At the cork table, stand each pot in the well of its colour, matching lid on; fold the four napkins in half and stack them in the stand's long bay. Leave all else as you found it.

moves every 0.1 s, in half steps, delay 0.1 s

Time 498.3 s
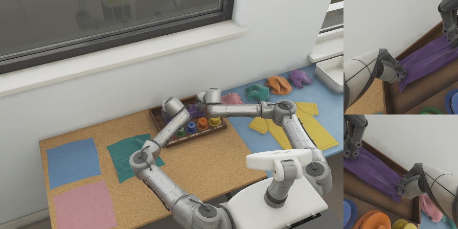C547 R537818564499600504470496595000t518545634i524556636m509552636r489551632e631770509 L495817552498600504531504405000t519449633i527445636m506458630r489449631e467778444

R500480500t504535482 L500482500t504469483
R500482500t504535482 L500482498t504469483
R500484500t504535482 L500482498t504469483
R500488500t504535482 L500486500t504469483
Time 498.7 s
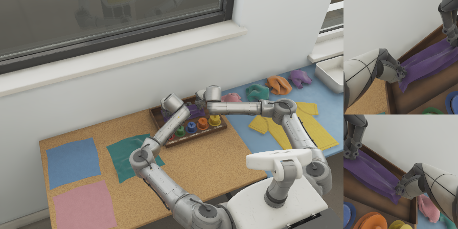C547 R537814565499600504470496595000t518545634i524556636m509552636r489551632e631768509 L495814553499600503531503405000t519449633i527445636m506458630r489449631e468776444

R500490498t504535482 L500490500t504469483
Rt504535482 L502494498t504469483
R502496498t504535482 Lt504469483
Rt504535482 Lt504469483
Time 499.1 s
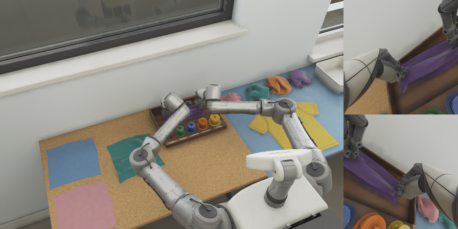C547 R537813565499600504470496595000t518545634i524556636m509552636r489551632e630767509 L495812553499600503531503405000t519449633i527445636m506458630r489449631e468775445

Rt504535482 L500498498t504469483
R500498498t504535482 Lt504470483
Rt504535482 Lt504470483
R500496498t504535482 Lt504469483
R500494498t504535482 L502494498t504469483
R500490498t504535482 L502490498t504469483
R500484498498500500500t504535482 L500484498498500500500t504470483
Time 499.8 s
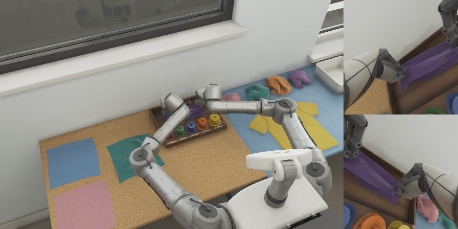C547 R537812565499600504470496595000t518545634i524556636m509552636r489551632e630767509 L495812553499600503531503405000t519449633i528445636m506458630r489449631e468774445

R502478500498498500500t504535482 L500478496t504470483
R500472500t504535482 L502472496500498500500t504470483
R500468500t504535482 L502468498500498500500t504470483
R500462502498498498500t504535482e488476500 L502460498498498500500t499505501i497502499m501487505r500496500
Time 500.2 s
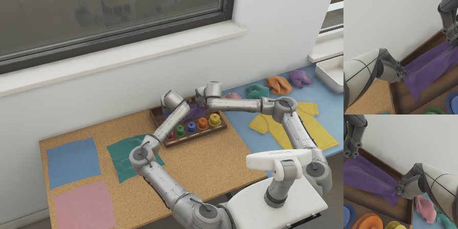C547 R537808565499600503469497595000t518545634i524556636m509552636r489551632e630765509 L495808553499600502531503405000t519449633i528445636m505459630r489449631e468772445

R502458502t504535482e488468502 L502456498i497501499
R500452502498498498500t504535482 L500454498498498500500e508470510
R500450502498498500500t504535482 L500452498498498498500t500494498i498508497m500494503e508466510
R500448502498498500500t504535482 L502450496498498498500t501488496i497511496m500496502
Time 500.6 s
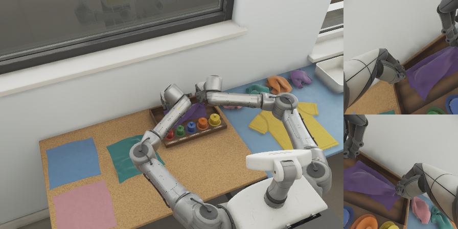C547 R537800566500600501468499595000t518545634i524556636m509552636r489551632e629758509 L495799553499600501532501405000t518452634i526442636m506453632r489445631e469767447

R500450500498498500500t504535482 L502450496498498500500t501494498i498507498m500495503
R500452500498498500500t504535482 L502450496t500502500i499504499m500493504
R500450500500498500500t504535482 L502450494500498500500t499504500i500503499
R500452498500496500500t504535482 L502452492500496500500
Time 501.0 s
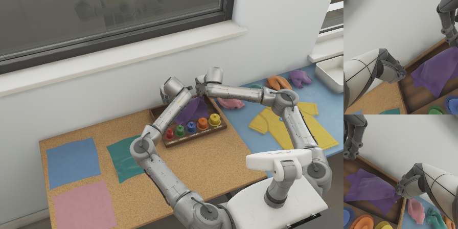C547 R536789567500600500466500594000t518545634i524556636m509552636r489551632e628753509 L495789552500600500534500406000t518451634i526442637m506452632r489445631e470760448

R502450498t504535482 L502452492t500500499i499504499
R502450498500498500500t504535482 L504452494t500499499m500495502
R502452496t504535482 L504450492500498500500
R502456492500498500500t504535482 L506456488i499504498m500495502
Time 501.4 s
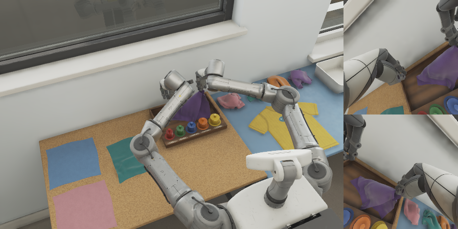C547 R537779567500600499464501593000t518545634i524556636m509552636r489551632e627747508 L495779551500600500535500406000t518452633i526443637m506451633r489445631e471755448

R506462488500498500500t504535482 L508462484500498500500
R510470480t504535482 L509472476i499503499
R511478474t504535482 L511480470i499503499e490488492
R511488470t504535482 L513488468
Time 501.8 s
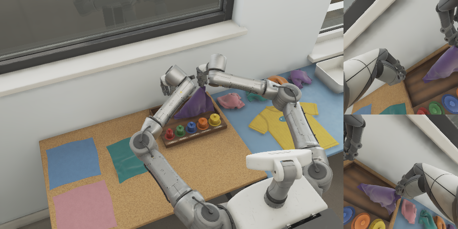C547 R537771564500600500463500593000t518545634i524556636m509552636r489551632e628744508 L497771548500600500537500407000t518452633i526443636m506449633r489445631e470751448

R511494468500498498500t504535482 L511492470
R511496472t504535482 L511496474
R510496480t504535482e508496500 L507496478
R506496484t504535482e508496498 L506498484
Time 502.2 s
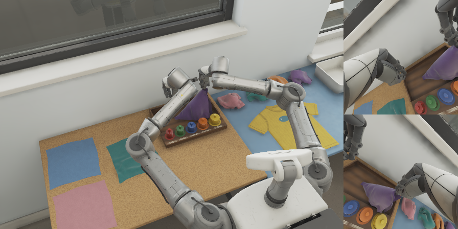C547 R540769558500600500463500593000t518545634i524556636m509552636r489551632e632743508 L499769542500600500537500407000t518452633i526443636m506448634r489445631e467750445

R504496488t504535482 L504498490
Rt504535482 L504498494i499503499
Rt504535482 Lt500500499
Rt504535482
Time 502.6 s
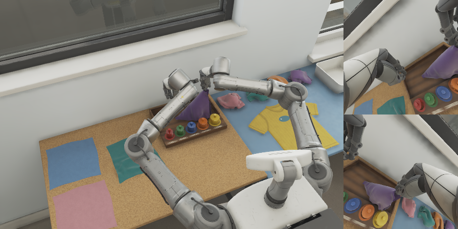C547 R541769556501600500463500593000t518545634i524556636m509552636r489551632e634742508 L500769540500600500537500407000t518452633i526443636m506447634r489445631e466751444

Rt504535482 Lt500499500
Rt504535482 Li500502499
Rt504535482
Rt504535482 Lm501500500
Rt504535482
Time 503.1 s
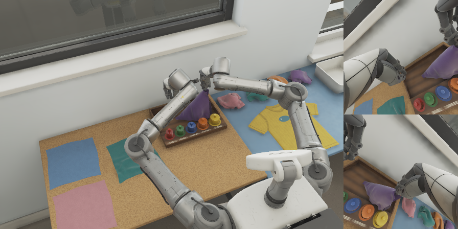C547 R541769556501600500463501593000t518545634i524556636m509552636r489551632e633742508 L500769540500600500537500407000t518453633i526443636m506446635r489445631e466750444

Rt504535482 Lm500501500
Rt504535482
Rt504535482
Rt504535482
Rt504535482
Rt504535482
R500496498t504535482 L498498496t500502500i499500500m500497500r500497501
R498488496t504535482 L494498492t497517502i501485502m501486502r500488502
R496478496t504535482 L488498486t494536501i501468502m501466502r500469502
R494468496t504535482 L480498480t494539499i501467500m500466500r500467500
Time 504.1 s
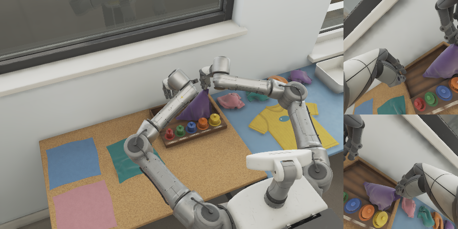C547 R540768556501600500463501593000t518545634i524556636m509552636r489551632e633741508 L499769539500600500537500407011t516463634i527434637m506437636r489436633e465751444

R490456496500500502500t504535482 L471498475t496526498i498477498
R486444496t504535482 L465496467i498488498m500487499r500488498
R484436496t504535482 L459496463r500493499
R482430496t504535482 L455498461t500500501m500496500
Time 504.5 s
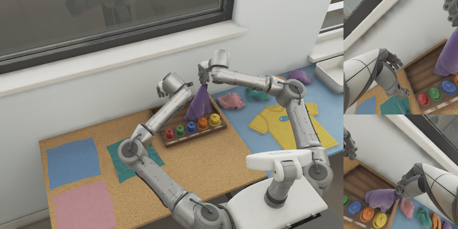C547 R538758556500600499463501593000t518545634i524556636m509552636r489551632e630737507 L492769534500600500537500407074t511495633i525404636m506405636r489406632e460752439

R480430492t504535482 L455498459
R476434489t504535482 L457500459498498500500i500501500e467500461
R470438485502500500500t504535482 L457502459
R466440481t504535482 L459506457
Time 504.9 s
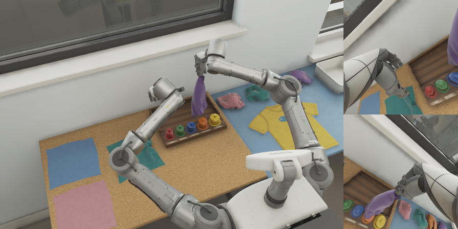C547 R532744555500600499463501593000t518545634i524556636m509552636r489551632e622729504 L482769525500600500537500407076t511495634i525403636m506403636r488403632e452752430

R461444475t504535482 L459508457496500500500
R461452469t504535482e449466475 L461510457
R461464465t504535482e455470475 L465512457496500498500
R463476457t504535482e462484481 L467512457496500498500
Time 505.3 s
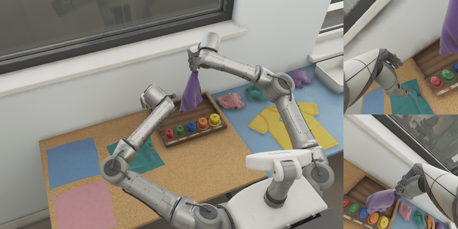C547 R524733550500600500463500593000t518545634i524556636m509552636r489551632e611721499 L473772516500600498537498407075t511495634i525404636m506403636r488403632e445754421

R467486455t504535482 L469510461496500498500
R473492461t504535482 L475510469496500498500
R481498468t504535482 L483506478
R489498478t504535482 L490504484498500500500
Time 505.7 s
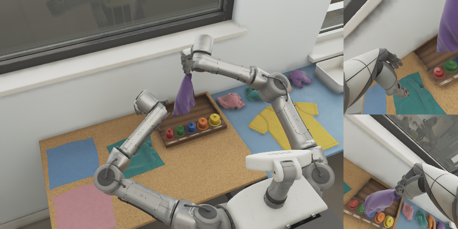C547 R516730541500600500463500593000t518545634i524556636m509552636r489551632e605718496 L467775509502600496537495407075t511495634i525404636m506403636r488403632e440755412

R496498488t504535482 L496500490
R500498494t504535482 L500498494
Rt504535482
Rt504535482
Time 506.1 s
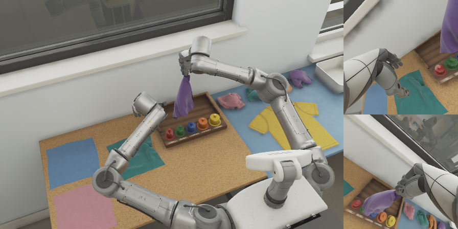C547 R515730539500600500463500593000t518545634i524556636m509552636r489551632e603718495 L465775507502600495537495407075t511495634i525404636m506403636r488403632e439755409

Rt504535482
Rt504535482
Rt504535482
R506498498t504535482 L504498500
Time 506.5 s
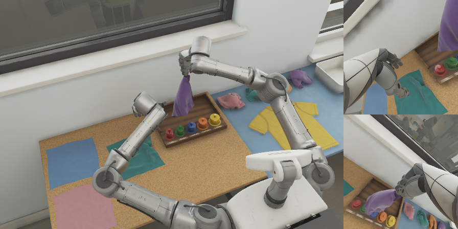C547 R514730539500600500463500593000t518545634i524556636m509552636r489551632e603718495 L465775507502600495537495407075t511495634i525404636m506403636r488403632e439755409

Rt504535482 L504498502
Rt504535482
Rt504535482
R504498498t504535482
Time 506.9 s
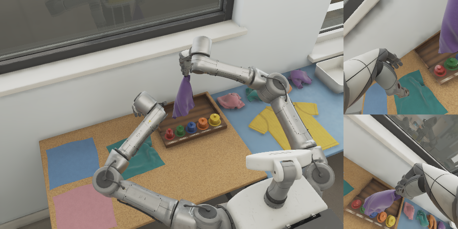C547 R515730539500600500463500593000t518545634i524556636m509552636r489551632e604718495 L465775507502600495537495407075t511495634i525404636m506403636r488403632e439755410

Rt504535482
Rt504535482
Rt504535482
Rt504535482
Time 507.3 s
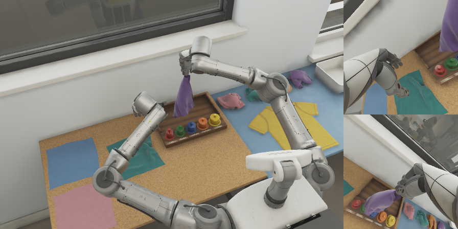C547 R515730539500600500463500593000t518545634i524556636m509552636r489551632e604718495 L465775507502600495537495407075t511495634i525404636m506403636r488403632e439755410

Rt504535482
Rt504535482
Rt504535482 B493500500
Rt504535482 B479500500
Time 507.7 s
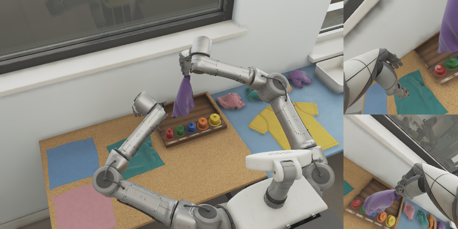C547 R515730539500600500463500593000t518545634i524556636m509552636r489551632e604718495 L465775507502600495537495407075t511495634i525404636m506403636r488403632e439755410

Rt504535482 B464500500
Rt504535482 B454500500
Rt504535482 B450500500
Rt504535482 B453500500
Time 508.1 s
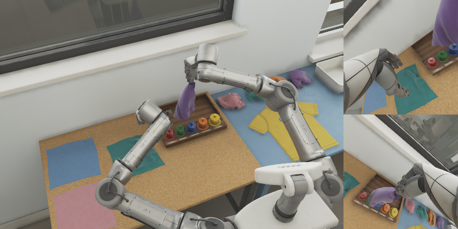C547 R521730523500600500463500593000t518545634i524556636m509552636r489551632e609717483 L472775491502600495537495407075t511495634i525404636m506403636r488403632e444755397

Rt504535482 B464500500
Rt504535482 B479500500
Rt504535482
Rt504535482
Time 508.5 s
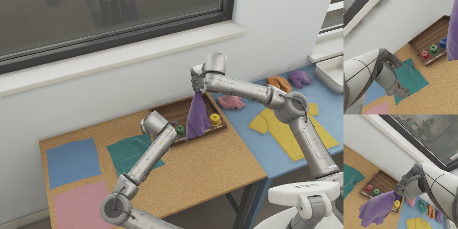C547 R526730511500600500463500593000t518545634i524556636m509552636r489551632e614718468 L476775479502600495537495407075t511495634i525404636m506403636r488403632e450755383

Rt504535482
Rt504535482
Rt504535482
Rt504535482
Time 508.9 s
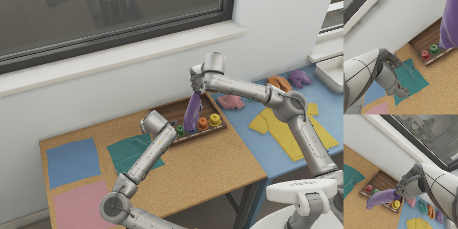C547 R526730512500600500463500593000t518545634i524556636m509552636r489551632e615718468 L476775480502600495537495407075t511495634i525404636m506403636r488403632e450755382

Rt504535482
Rt504535482
Rt504535482
Rt504535482
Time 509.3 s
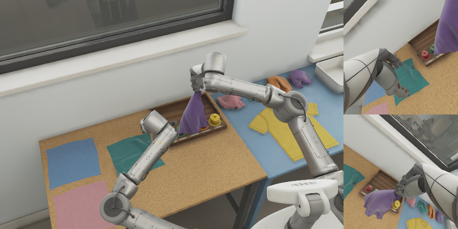C547 R526730512500600500463500593000t518545634i524556636m509552636r489551632e615718468 L476775480502600495537495407075t511495634i525404636m506403636r488403632e450755382

Rt504535482
Rt504535482
Rt504535482
Rt504535482
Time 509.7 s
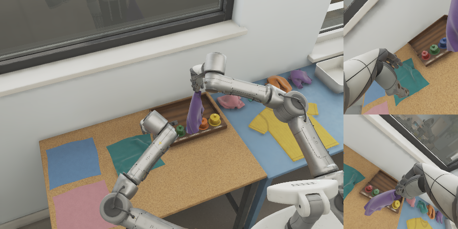C547 R526730512500600500463500593000t518545634i524556636m509552636r489551632e615718468 L476775480502600495537495407075t511495634i525404636m506403636r488403632e450755382

Rt504535482
Rt504535482
Rt504535482
Rt504535482
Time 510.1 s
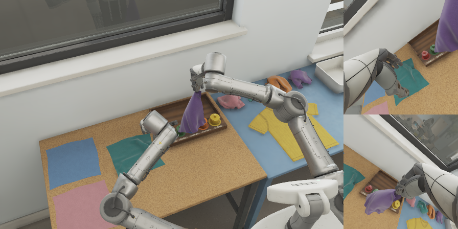C547 R526730512500600500463500593000t518545634i524556636m509552636r489551632e615718468 L476775480502600495537495407075t511495634i525404636m506403636r488403632e450755382

Rt504535482
Rt504535482
Rt504535482
Rt504535482
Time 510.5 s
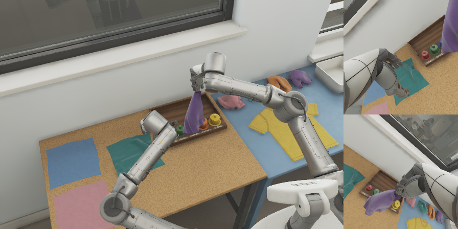C547 R526730512500600500463500593000t518545634i524556636m509552636r489551632e615718468 L476775480502600495537495407075t511495634i525404636m506403636r488403632e450755382

Rt504535482
Rt504535482
Rt504535482
Rt504535482
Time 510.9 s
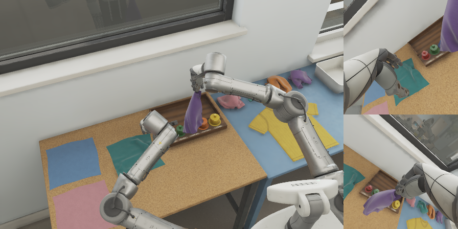C547 R526730512500600500463500593000t518545634i524556636m509552636r489551632e615718468 L476775480502600495537495407075t511495634i525404636m506403636r488403632e450755382

Rt504535482
Rt504535482
Rt504535482
Rt504535482
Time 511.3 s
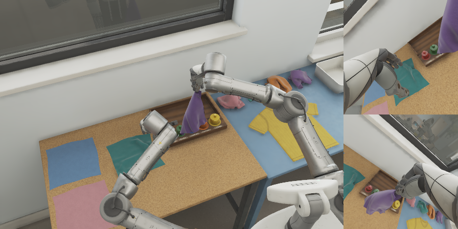C547 R526730512500600500463500593000t518545634i524556636m509552636r489551632e615718468 L476775480502600495537495407075t511495634i525404636m506403636r488403632e450755382

Rt504535482
Rt504535482
Rt504535482
Rt504535482
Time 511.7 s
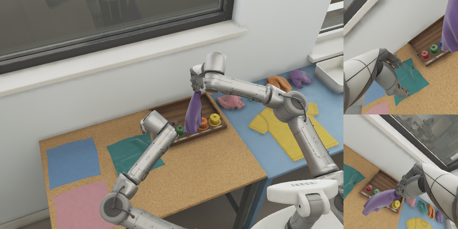C547 R526730512500600500463500593000t518545634i524556636m509552636r489551632e615718468 L476775480502600495537495407075t511495634i525404636m506403636r488403632e450755382

Rt504535482
Rt504535482
Rt504535482
Rt504535482
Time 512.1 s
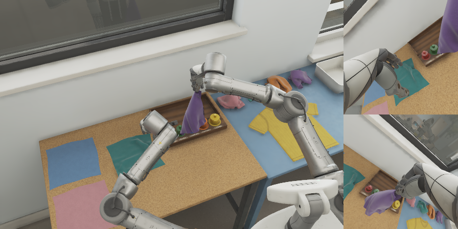C547 R526730512500600500463500593000t518545634i524556636m509552636r489551632e615718468 L476775480502600495537495407075t511495634i525404636m506403636r488403632e450755382

Rt504535482
Rt504535482
Rt504535482
Rt504535482
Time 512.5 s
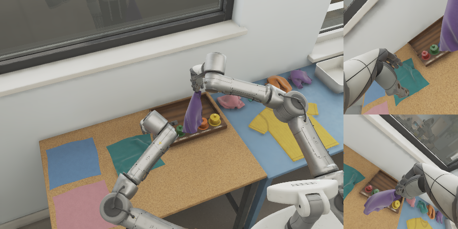C547 R526730512500600500463500593000t518545634i524556636m509552636r489551632e615718468 L476775480502600495537495407075t511495634i525404636m506403636r488403632e450755382

Rt504535482
Rt504535482
Rt504535482
Rt504535482
